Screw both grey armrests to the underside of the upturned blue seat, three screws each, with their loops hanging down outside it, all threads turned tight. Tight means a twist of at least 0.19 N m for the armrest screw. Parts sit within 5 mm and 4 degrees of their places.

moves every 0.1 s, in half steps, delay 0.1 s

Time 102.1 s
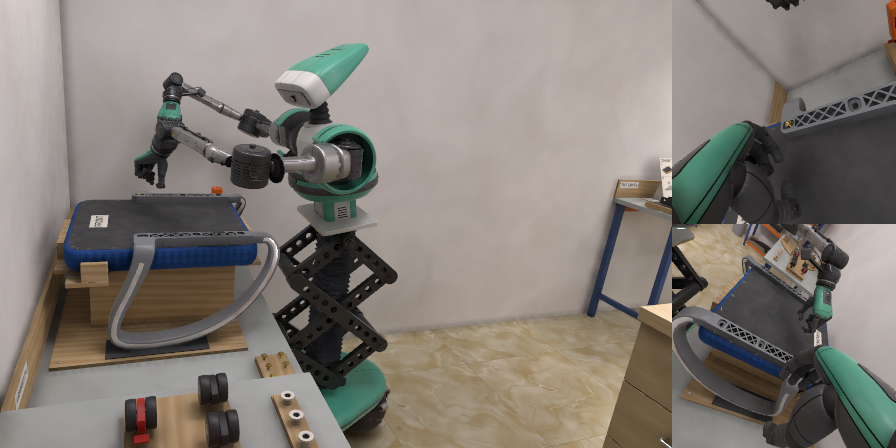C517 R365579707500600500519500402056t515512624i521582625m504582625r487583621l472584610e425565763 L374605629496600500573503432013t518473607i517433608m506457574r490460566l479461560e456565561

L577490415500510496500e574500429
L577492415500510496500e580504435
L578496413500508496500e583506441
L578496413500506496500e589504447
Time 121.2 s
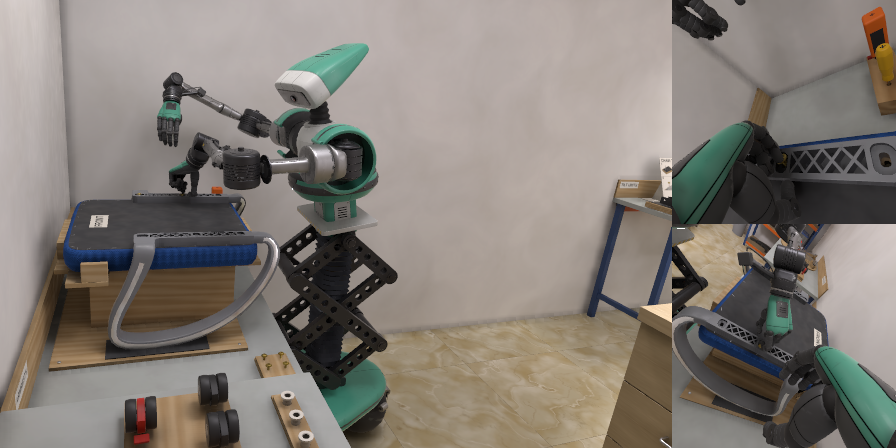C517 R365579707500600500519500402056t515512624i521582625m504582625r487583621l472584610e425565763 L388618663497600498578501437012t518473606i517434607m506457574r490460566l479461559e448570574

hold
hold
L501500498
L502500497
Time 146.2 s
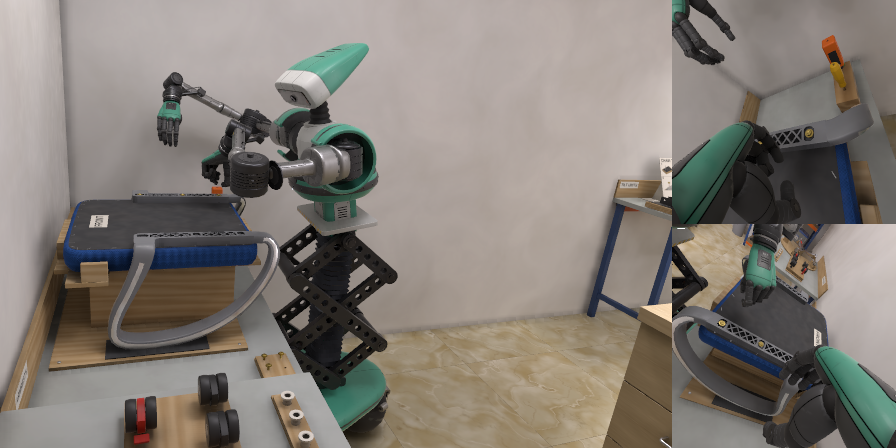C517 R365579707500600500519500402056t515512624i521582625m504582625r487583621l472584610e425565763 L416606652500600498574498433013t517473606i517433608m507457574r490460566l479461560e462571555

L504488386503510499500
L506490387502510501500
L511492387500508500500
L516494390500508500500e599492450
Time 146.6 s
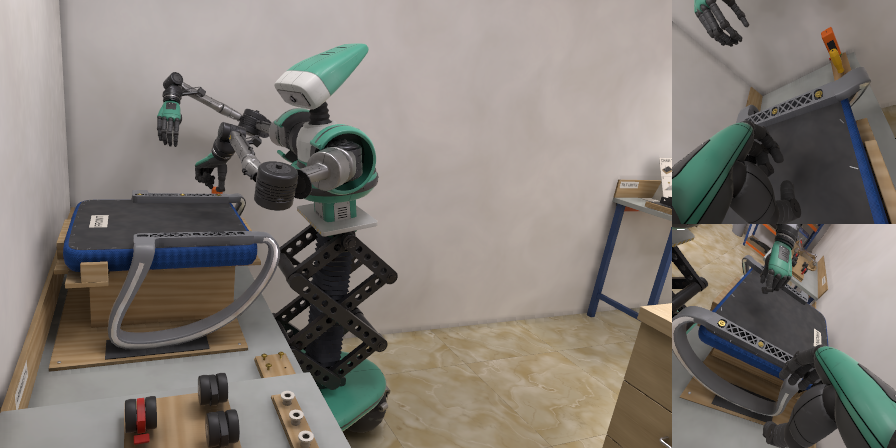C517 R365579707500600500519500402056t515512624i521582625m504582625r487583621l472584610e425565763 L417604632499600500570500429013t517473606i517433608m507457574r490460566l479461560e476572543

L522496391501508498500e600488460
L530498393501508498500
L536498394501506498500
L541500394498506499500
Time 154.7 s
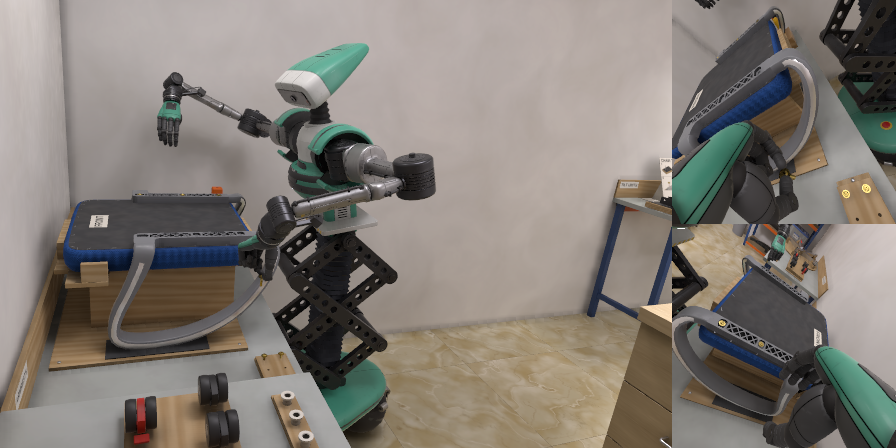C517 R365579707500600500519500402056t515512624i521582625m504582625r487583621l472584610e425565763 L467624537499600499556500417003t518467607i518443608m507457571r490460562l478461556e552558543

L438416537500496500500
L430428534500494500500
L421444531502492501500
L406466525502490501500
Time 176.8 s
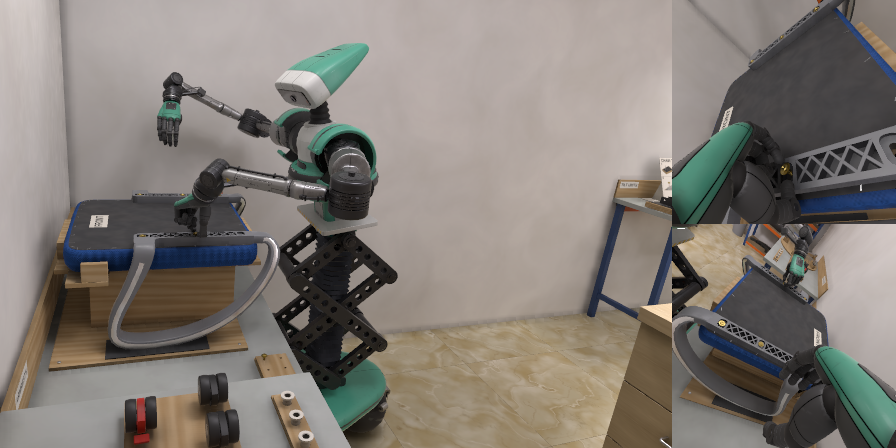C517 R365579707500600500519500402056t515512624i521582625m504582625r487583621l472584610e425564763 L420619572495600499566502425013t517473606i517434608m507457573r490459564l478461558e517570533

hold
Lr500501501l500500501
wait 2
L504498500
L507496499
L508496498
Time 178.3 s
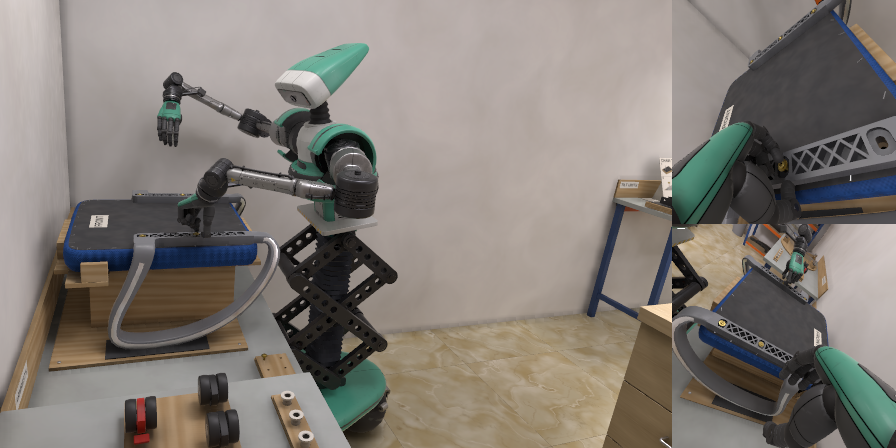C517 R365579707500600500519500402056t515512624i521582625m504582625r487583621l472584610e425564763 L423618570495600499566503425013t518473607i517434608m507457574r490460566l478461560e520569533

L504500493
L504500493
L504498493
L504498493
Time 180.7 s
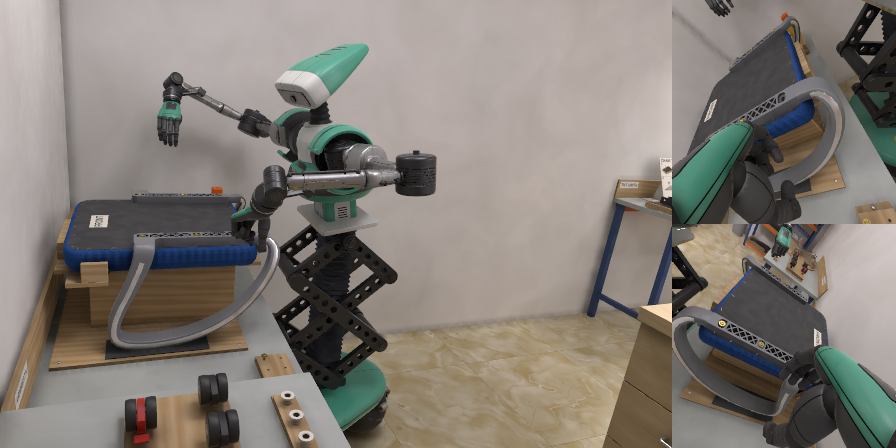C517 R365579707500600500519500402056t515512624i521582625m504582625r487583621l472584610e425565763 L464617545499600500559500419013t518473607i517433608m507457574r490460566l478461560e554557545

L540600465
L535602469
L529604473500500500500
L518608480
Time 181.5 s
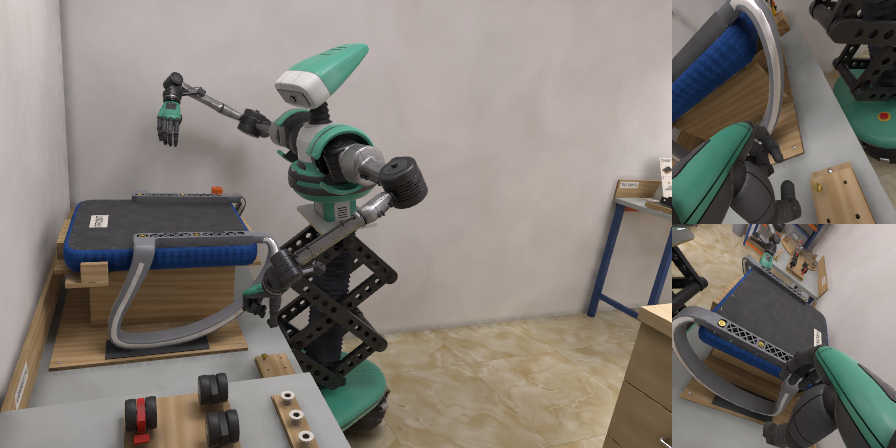C517 R365579707500600500519500402056t515512624i521582625m504582625r487583621l472584610e425565763 L475663535500600500559500419013t517473607i517433608m507457574r490460566l478461560e545563539

L501562498
L500538500
L498518499
L500506500
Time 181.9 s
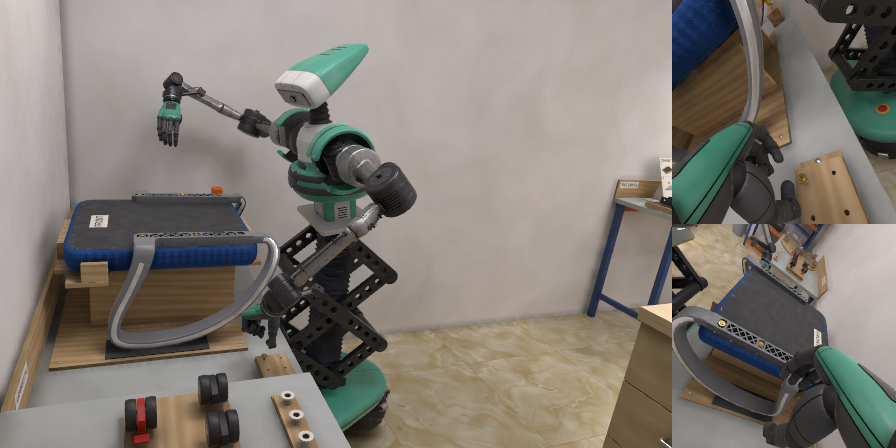C517 R365579707500600500519500402056t515512624i521582625m504582625r487583621l472584610e425565763 L475673535500600500559500419013t517473607i517433608m507457574r490460566l478461560e540567537

hold
hold
L502508501
L502518501502498501500
L502530501
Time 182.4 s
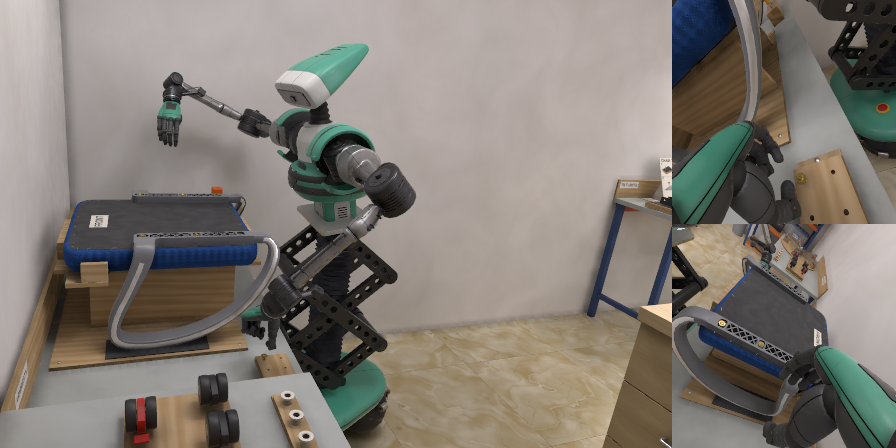C517 R365579707500600500519500402056t515512624i521582625m504582625r487583621l472584610e425565763 L475674535500600500559500419013t517473607i517433608m507457574r490460566l478461560e539567537

L501536503
L501534503
L502526501
L500516500
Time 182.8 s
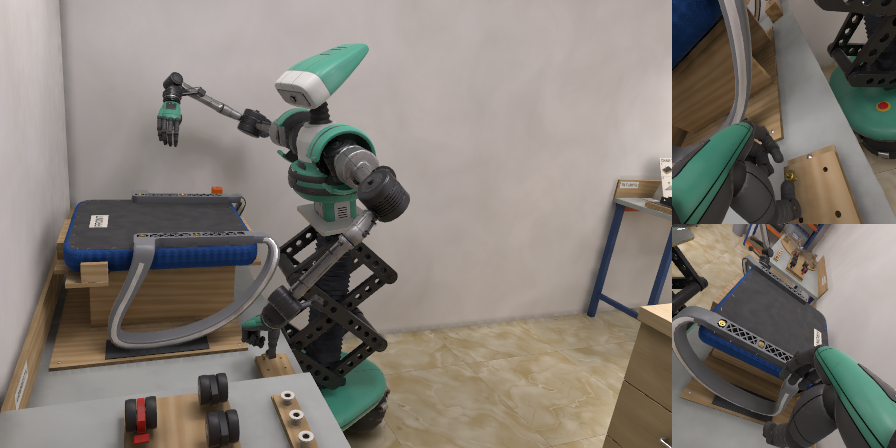C517 R365579707500600500519500402056t515512624i521582625m504582625r487583621l472584610e425565763 L475680535500600500559500419013t517473607i517433608m507457574r490460566l478461560e536570536

L500508500
hold
hold
hold
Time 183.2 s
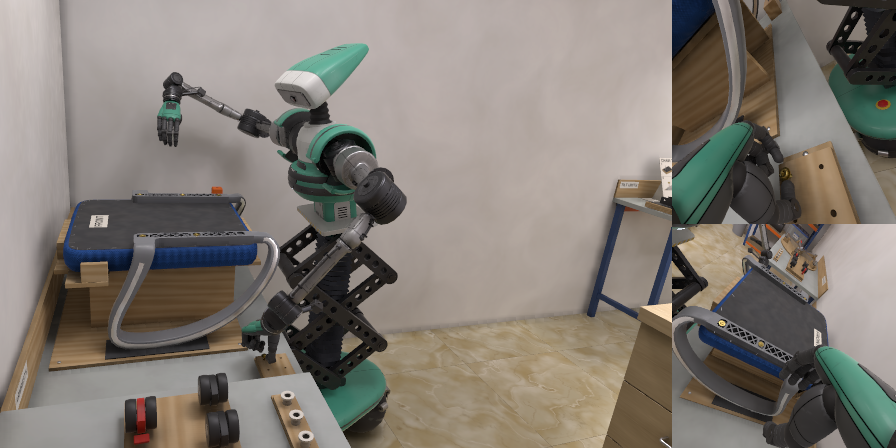C517 R365579707500600500519500402056t515512624i521582625m504582625r487583621l472584610e425565763 L475683535500600500559500419013t517473607i517433608m507457574r490460566l478461560e534571535

Lt500495500i501505500
hold
Li500505500
L500500500t500498500i500505500
Li500505500
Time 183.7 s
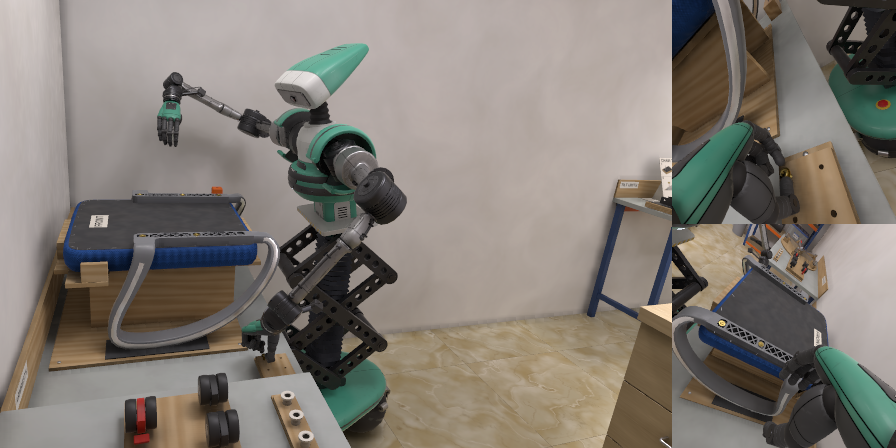C517 R365579707500600500519500402056t515512624i521582625m504582625r487583621l472584610e425565763 L475683535500600500559500419005t518468607i518439608m507457574r490460566l478461560e534571535

Lt500498500i501505500
Lt500497500i501505500
Lt500500499i500501499l501500499
L500498500m500500498r500500498l501500498
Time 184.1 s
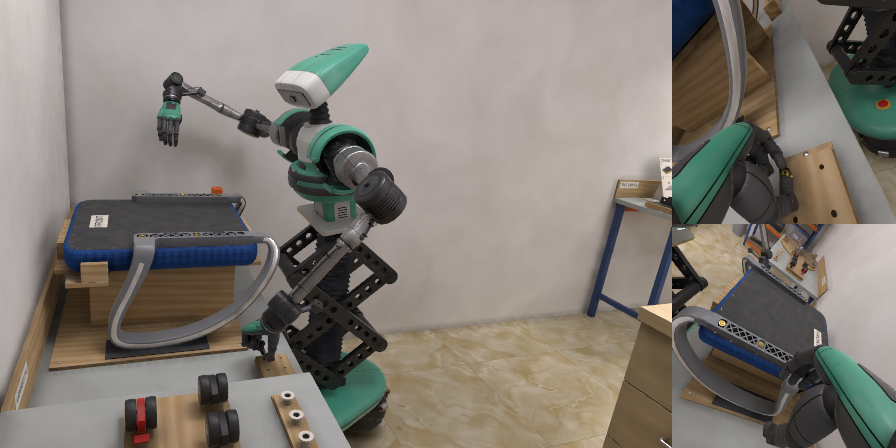C517 R365579707500600500519500402056t515512624i521582625m504582625r487583621l472584610e425565763 L475683535500600500559500419003t517467607i519443609m507457574r490460566l478461560e534571535

L500492500r500499498
L500486500m500500497r500499498l500500498
L500488500
L500494500
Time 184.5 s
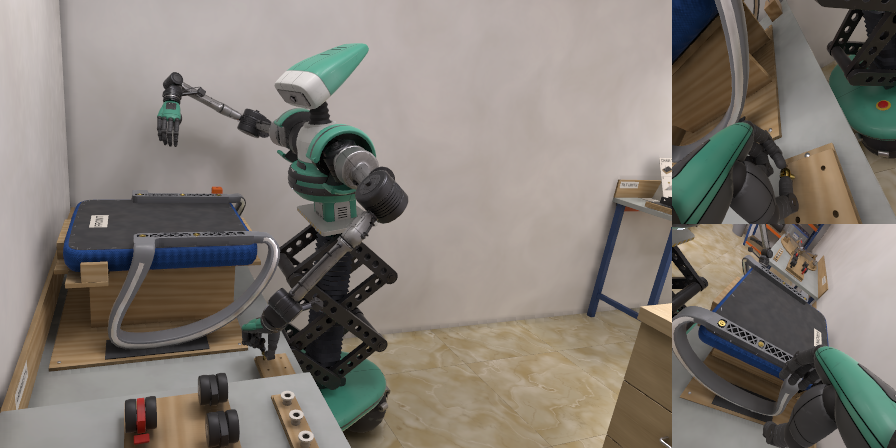C517 R365579707500600500519500402056t515512624i521582625m504582625r487583621l472584610e425565763 L475681535500600500559500420003t517468606i518443607m507457571r490459563l479461557e536570536

L500498500
hold
hold
L500492500
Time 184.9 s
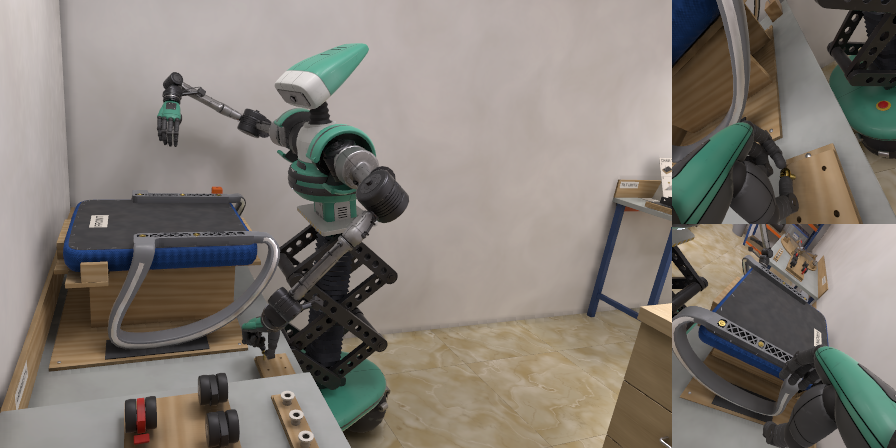C517 R365579707500600500519500402056t515512624i521582625m504582625r487583621l472584610e425565763 L475681535500600500559500420003t517468606i518443607m507457571r490459563l479461557e536570536

L500484500
L501462503
L501438503500502500500
L500412504500504500500
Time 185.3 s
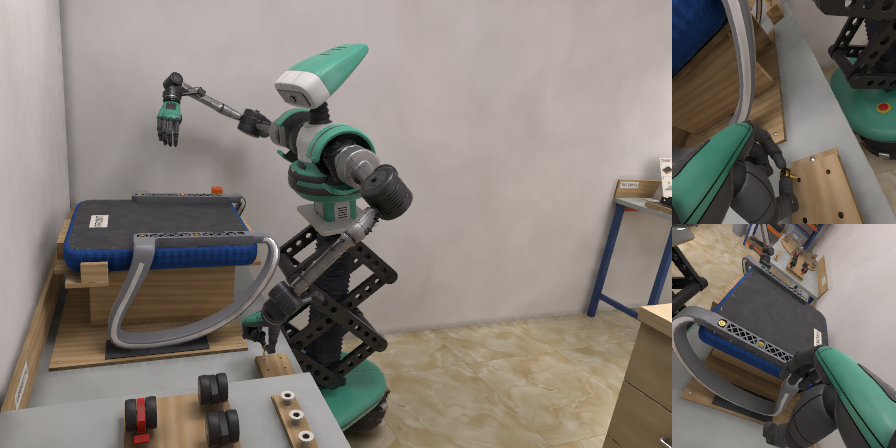C517 R365579707500600500519500402056t515512624i521582625m504582625r487583621l472584610e425565763 L475673535499600500559500419003t517468606i518443607m507457571r490459563l479461557e540566537

L501396507500504500500e558470523
L500388509498504499500
L499386511500506500500
L498388512
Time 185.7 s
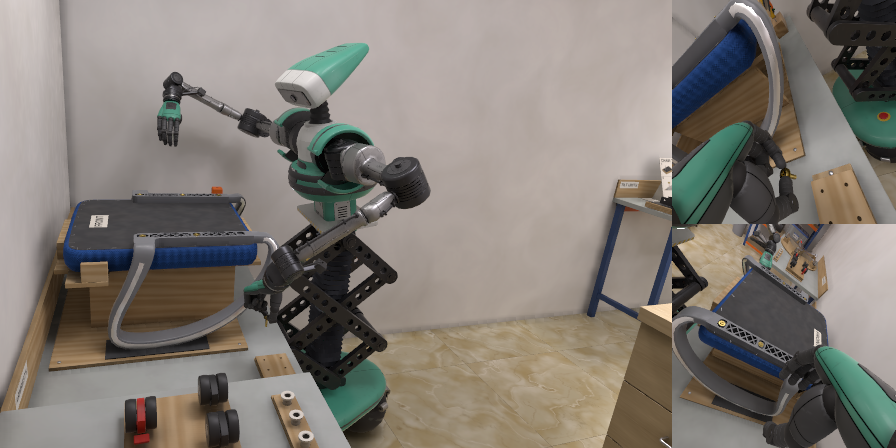C517 R365579707500600500519500402056t515512624i521582625m504582625r487583621l472584610e425564763 L475651537499600499556500417003t517468606i518443607m507457571r490459563l479461557e551560542

L493388517501502498500
L488390525
L484394532501498498500
L482396536501496498500
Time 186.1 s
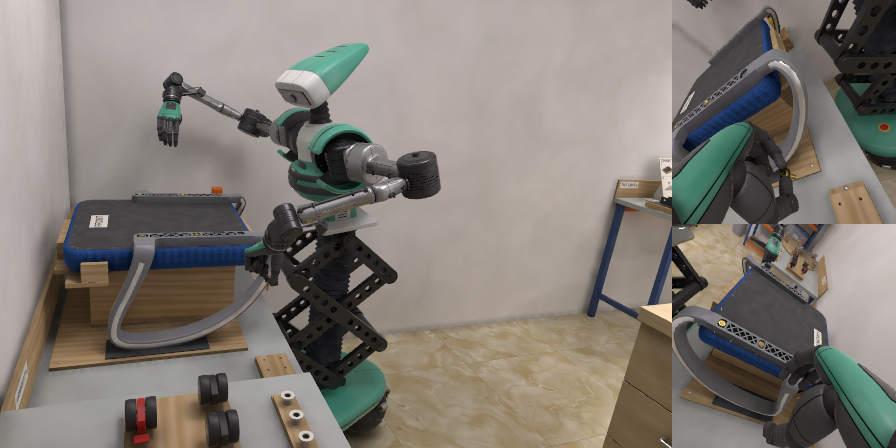C517 R365579707500600500519500402056t515512624i521582625m504582625r487583621l472584610e425564763 L473631541499600499556500417003t517468606i518443607m507457571r490459563l479461557e556557546

L480398539501496498500
L477406545500496500500
L471420552
L461446565500498500500
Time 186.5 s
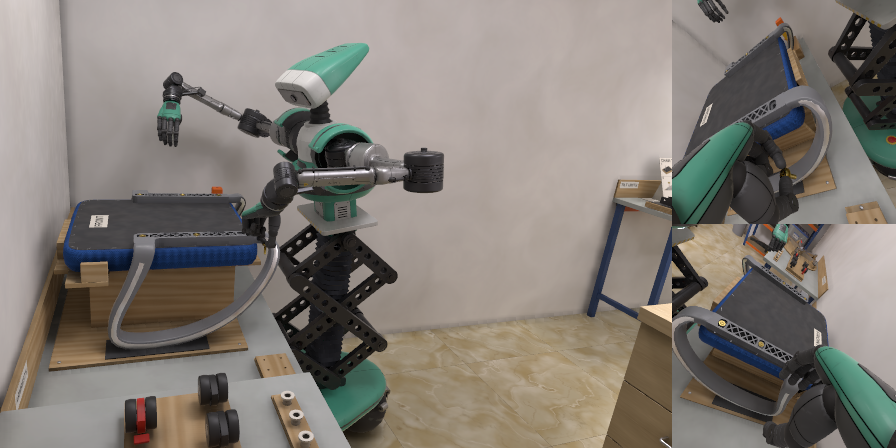C517 R365579707500600500519500402056t515512624i521582625m504582625r487583621l472584610e425564763 L467609551499600499558500419003t517468606i518443607m507457571r490459563l479461557e559555548

L453472577
L447490587
L445500591
L449506588
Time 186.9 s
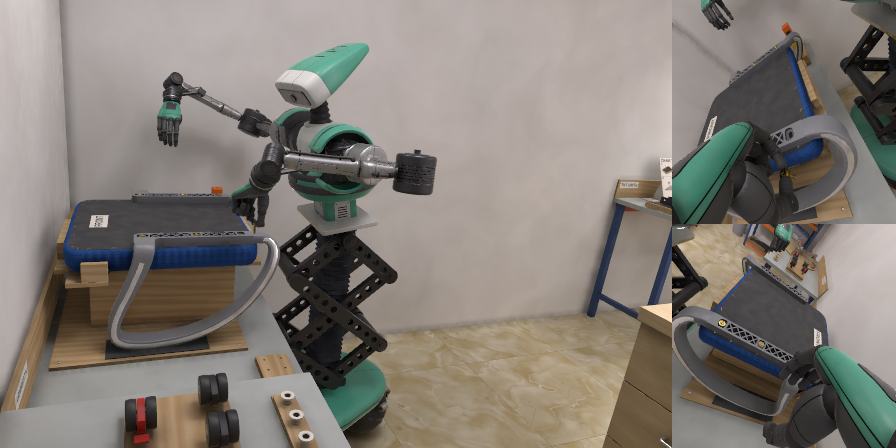C517 R365579707500600500519500402056t515512624i521582625m504582625r487583621l472584610e425564763 L456605568500600499559499419003t517468606i518443607m507457571r490459563l479461557e550557542

L454512578
L468516562
L479520546
L488518530
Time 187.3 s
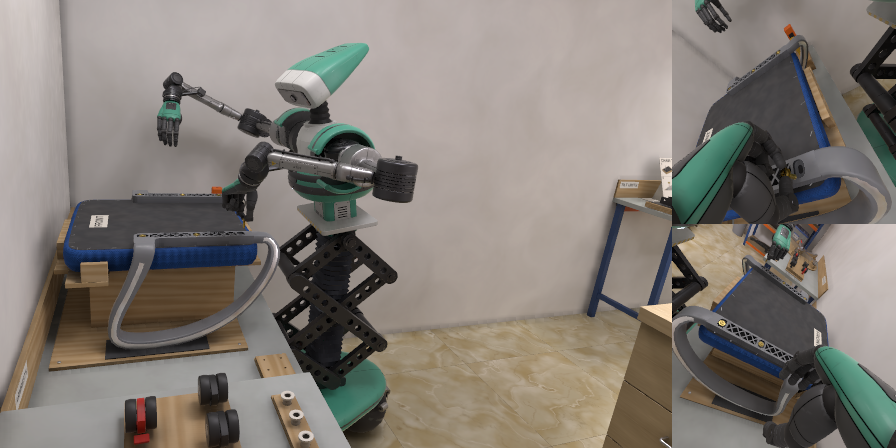C517 R365579707500600500519500402056t515512624i521582625m504582625r487583621l472584610e425564763 L449609581500600500559500419003t517468606i518443607m507457571r490459563l479461557e540561537

L492512518
hold
L499502502
hold
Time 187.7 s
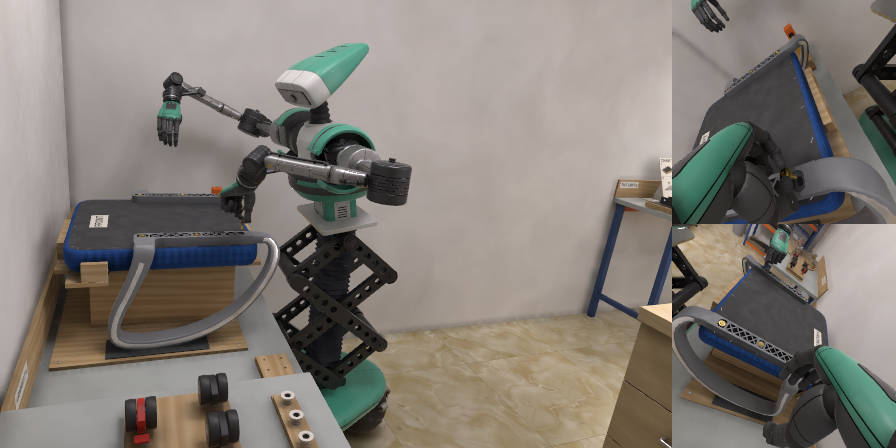C517 R365579707500600500519500402056t515512624i521582625m504582625r487583621l472584610e425564763 L447610584500600500559500419003t517468606i518443607m507457571r490459563l479461557e538561536

L500500500500498500500
hold
hold
L501502498498500499500
L501506498496500500500
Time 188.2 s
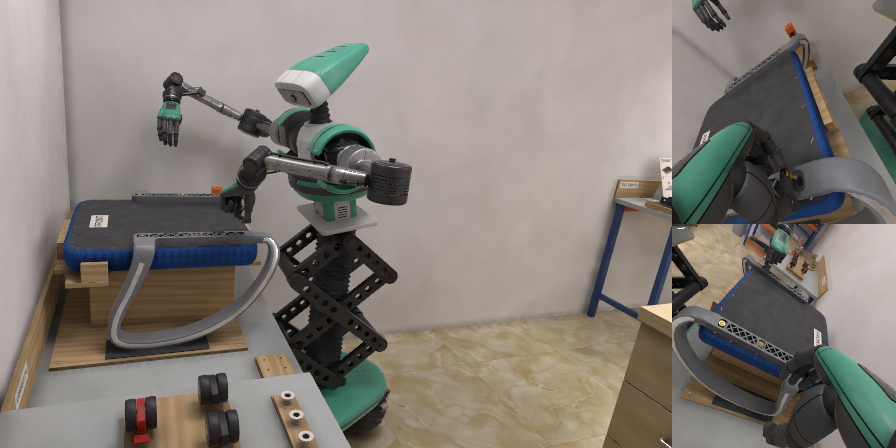C517 R365579707500600500519500402056t515512624i521582625m504582625r487583621l472584610e425564763 L447610584500600500559500419003t517468606i518443607m507457571r490459563l479461557e538561537

L498512499494500499500
L497514498494500499500
L498512499494500499500
L500508500
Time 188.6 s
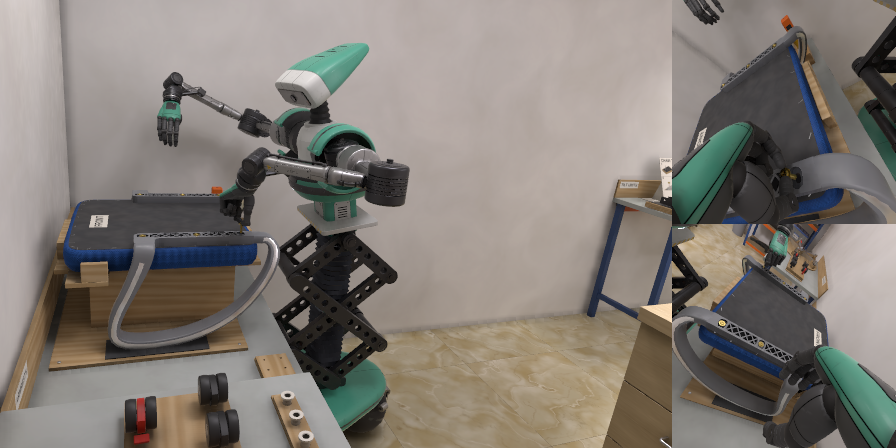C517 R365579707500600500519500402056t515512624i521582625m504582625r487583621l472584610e425564763 L447613583501600495559496420003t517468606i518443607m507457571r490459563l479461557e537562536

L500504500
hold
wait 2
L500500500
L500502500
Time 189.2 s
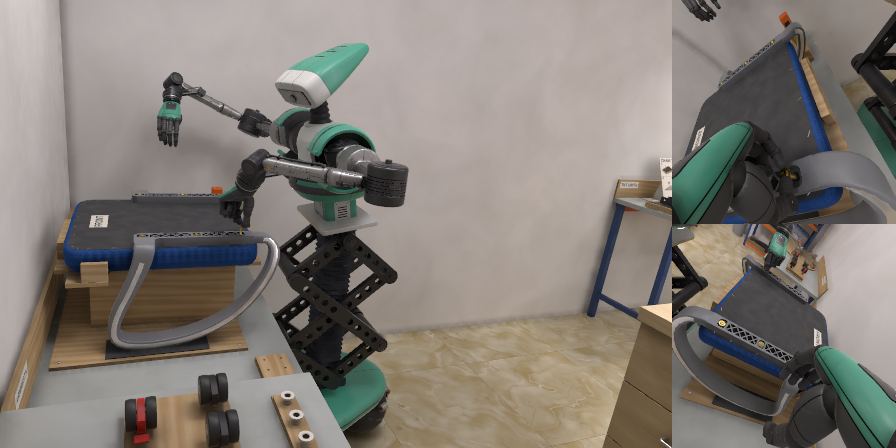C517 R365579707500600500519500402056t515512624i521582625m504582625r487583621l472584610e425564763 L447614583501600495559495419003t517468606i518443607m507457571r490459563l479461557e537562536

L500504500
L500506500
L502510501
L502514501
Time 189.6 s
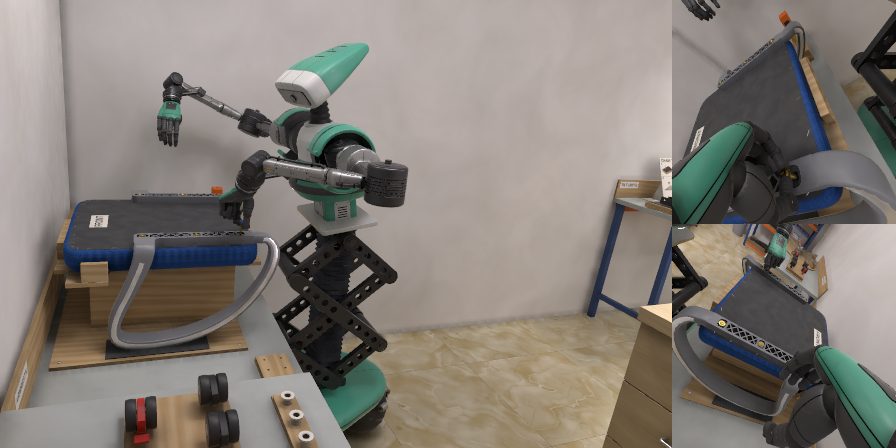C517 R365579707500600500519500402056t515512624i521582625m504582625r487583621l472584610e425564763 L447615583501600495559495419003t517468606i518443607m507457571r490459563l479461557e537562536

L501514498
L501512498
L500510500
L500508500
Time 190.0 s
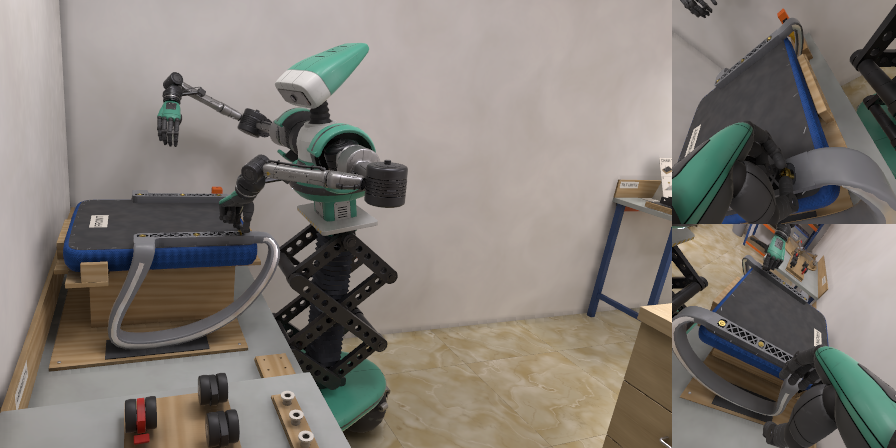C517 R365579707500600500519500402056t515512624i521582625m504582625r487583621l472584610e425564763 L447618583501600495559495419003t517468606i518443607m507457571r490459563l479461557e537563536

hold
hold
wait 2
Lt501500500r500500499
L503498499t501500500r500500499
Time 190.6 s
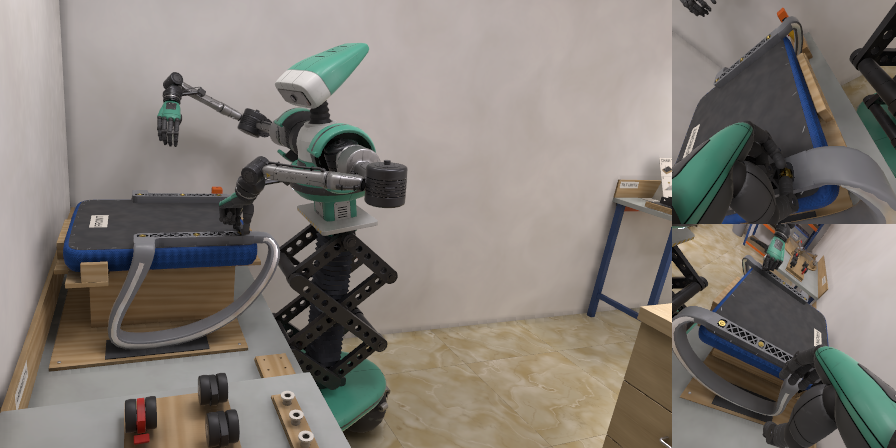C517 R365579707500600500519500402056t515512624i521582625m504582625r487583621l472584610e425564763 L447619583501600495559495419003t517468606i518443607m507457571r490459563l479461557e537563536

Lt500501500i500499500r500500501
Li500498500r500500501
Lt499503500i499497500
Lt499504500i499495500
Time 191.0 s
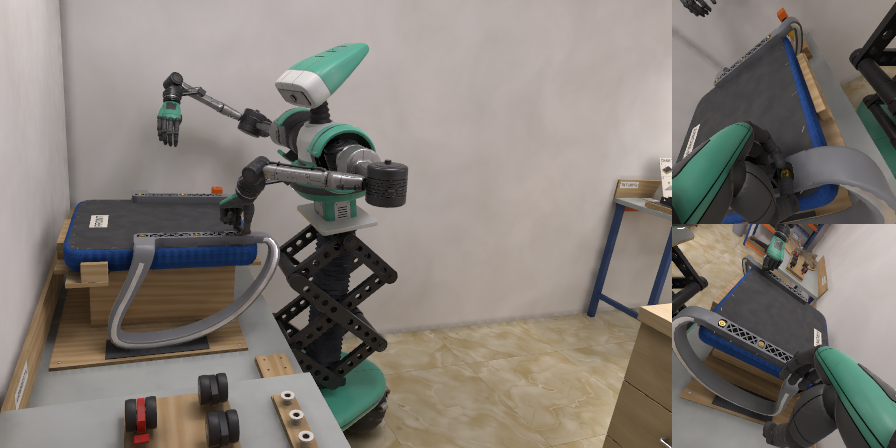C517 R365579707500600500519500402056t515512624i521582625m504582625r487583621l472584610e425564763 L447618583501600495559495420006t517469606i518441607m507457571r490459563l479461557e537562536

Lt500505500i499493500m500500502r500500501l500500501
L500500500t500502500r500500502l500500502
Lm499500503
hold
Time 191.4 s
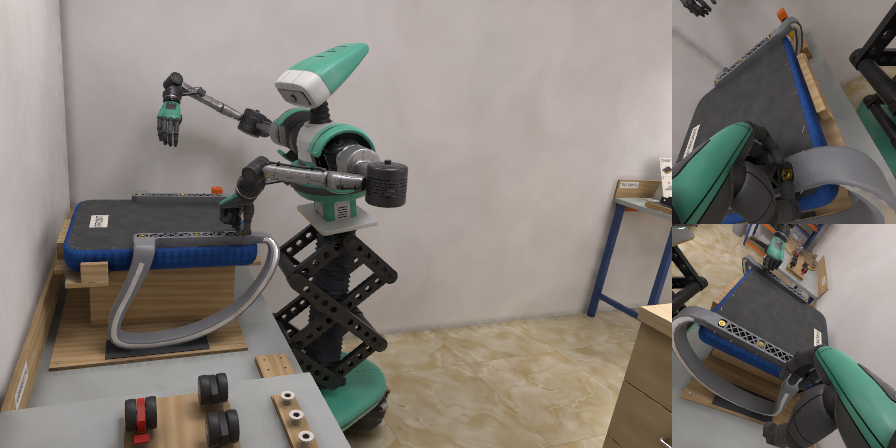C517 R365579707500600500519500402056t515512624i521582625m504582625r487583621l472584610e425564763 L447618583501600495559495419013t517473606i517434607m506457573r490459565l478461559e537562536

Ll500500501
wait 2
L500490500
L500478500l501500500
L500460496
L503448486502502501500
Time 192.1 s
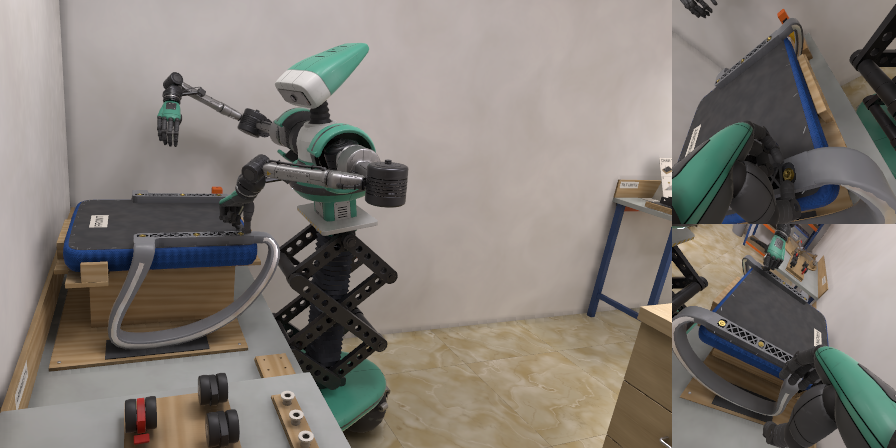C517 R365579707500600500519500402056t515512624i521582625m504582625r487583621l472584610e425564763 L447617583501600495559495419013t517473606i517434607m506457574r490459565l478461559e537562536

L506446464
L510452441504504500500
L514460418504504500500e528496511
L514466400504506500500
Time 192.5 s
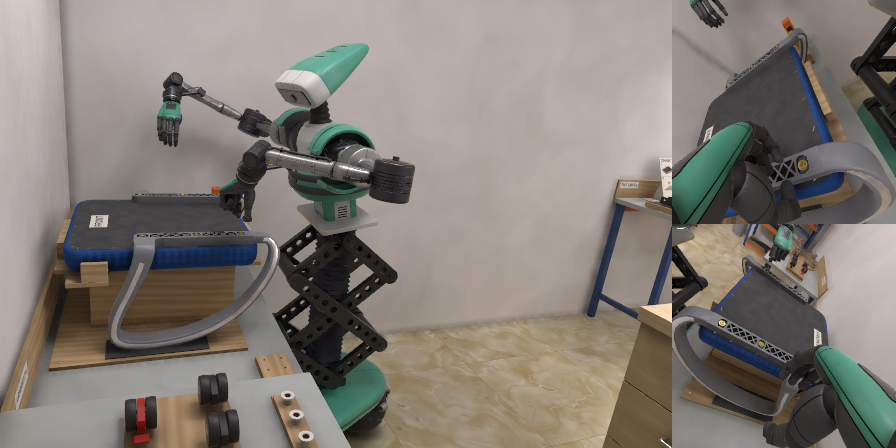C517 R365579707500600500519500402056t515512624i521582625m504582625r487583621l472584610e425564763 L449605574500600497558497418013t517473606i517434607m506457574r490459565l479461559e542560538

L517472392504506500500
L522478391504506500500
L529486390503504499500
L534490391501504498500
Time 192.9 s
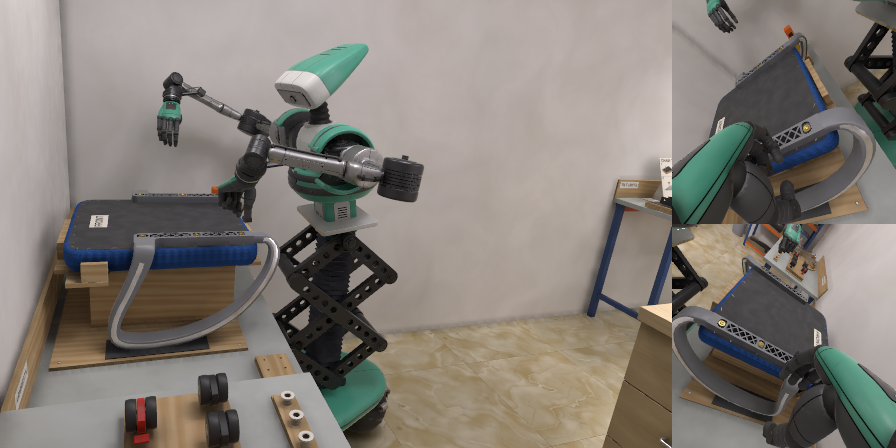C517 R365579707500600500519500402056t515512624i521582625m504582625r487583621l472584610e425565763 L453600552499600500555501416013t517473606i517434607m506457574r490459565l479461559e546559540

L534496393
L535500400498504499500
L531500416498504499500
L523500437
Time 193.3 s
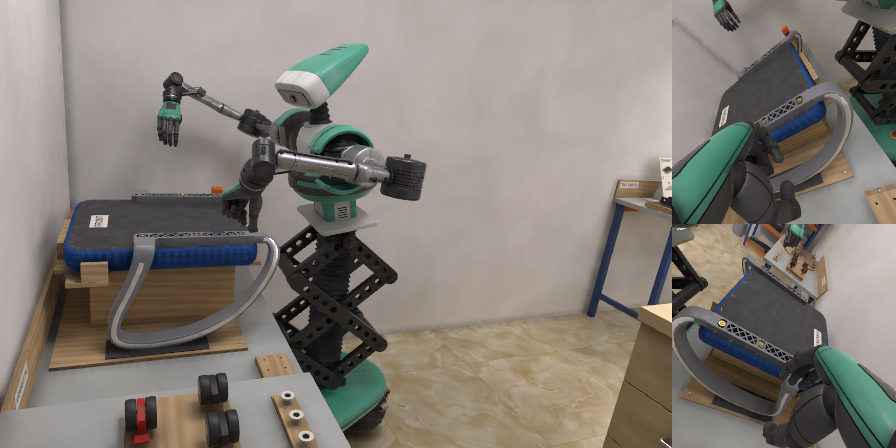C517 R365579707500600500519500402056t515512624i521582625m504582625r487583621l472584610e425565763 L461599531499600500552501415013t517473606i517434607m506457574r490459565l479461559e546559540

L512500466
hold
hold
hold
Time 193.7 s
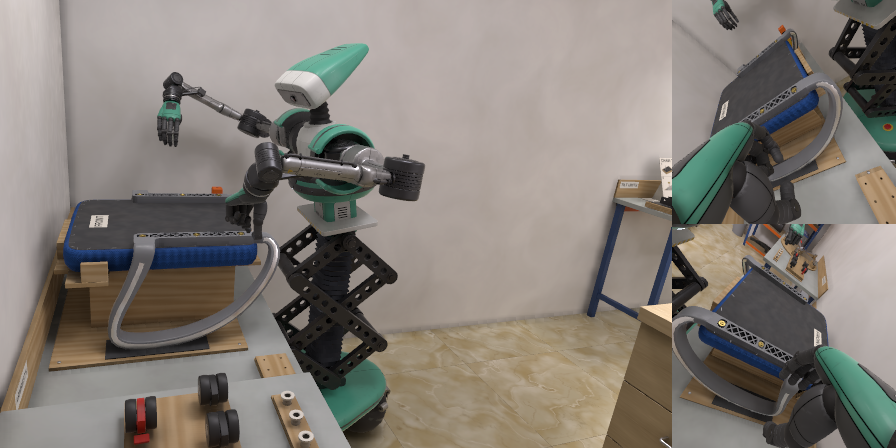C517 R365579707500600500519500402056t515512624i521582625m504582625r487583621l472584610e425565763 L463599525499600500552500415013t517473606i517434607m506457574r490459565l479461559e546559540

hold
R500498500 L500498500
R502488501e497498496 L500488500e500490500
R502470501e496492491 L502472501e502470501
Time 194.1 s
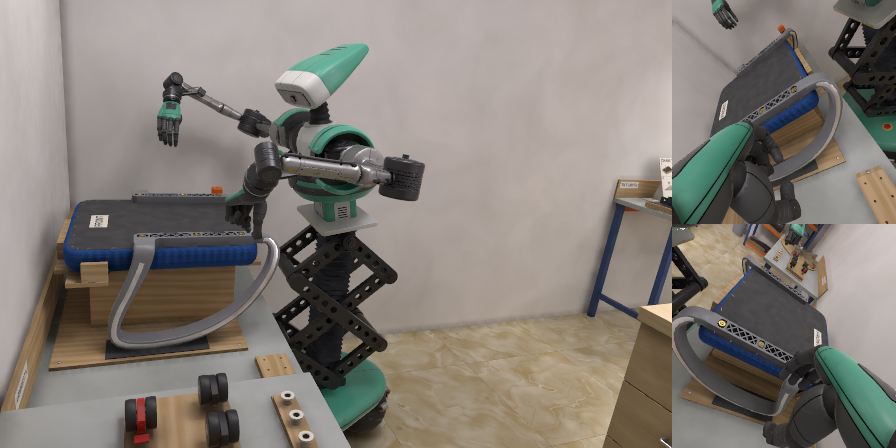C517 R365578707500600500519500402056t515512624i521582625m504582625r487583621l472584610e424565762 L463598525500600500552500415013t517473606i517434607m506457574r490459565l479461559e546559540

R504454500e494484485 L502456501e503452502
R504444500e492478482 L502446501501500503500e502446501
R502450501e494478483 L502450501e502454501
R500462500e495478484 L500462500500500500500e500464500
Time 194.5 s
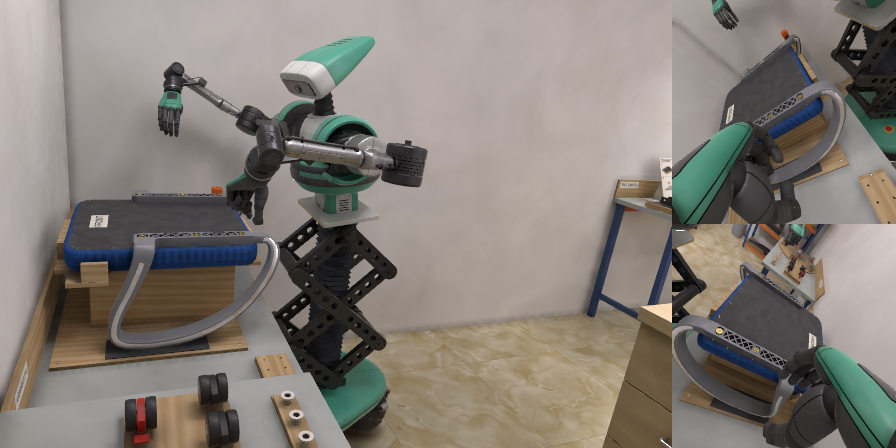C517 R366569707499600500519500402056t515512624i521582625m504582625r487583621l472584610e423562760 L463589525498600500552501414013t517473606i517434607m506457574r490459565l479461559e546551540

R498462499e497476485 L498462499e498460499
R498464499e499472486 L498462499e500458500
R498464499e498474483 L502462501e500458500
R498462499e496474482 L500460500e500456500
